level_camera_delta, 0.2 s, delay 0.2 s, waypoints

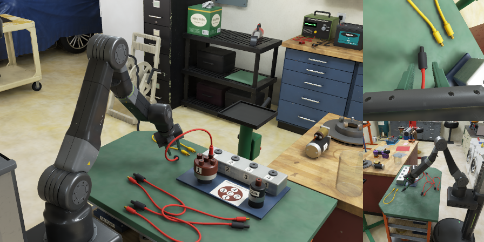R -10 836 1457, 24 91 35, 91 -33 25, 34. Base. Camera 904, 1 43 90, 100 -2 0

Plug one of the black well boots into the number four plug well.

R502517508500500500500 B500500500
